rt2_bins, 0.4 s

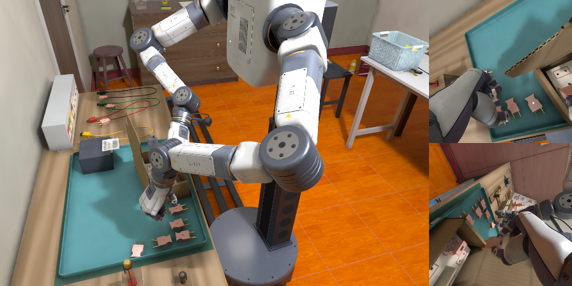R 403 104 141, 62 6 -78, -3 100 6, 8, tips 16 31 124, 16 61 126, 7 45 63, -10 42 56, -22 42 51. L 443 224 89, -41 -13 -90, -91 -8 42, 28, tips 15 -17 124, 15 -77 125, 6 -44 73, -10 -40 65, -21 -39 59. Base. Camera 540 865 792, -29 -75 -59, -94 35 1

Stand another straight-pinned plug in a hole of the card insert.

0 116 77 114 125 180 124 255 128 128 128 128 128 128 128 128 128 128 128 128 128 128 128 113 131 116 146 74 115 179 128 128 128 128 128 128 128 128 128 128 128 128 128 128 128 128 128 128
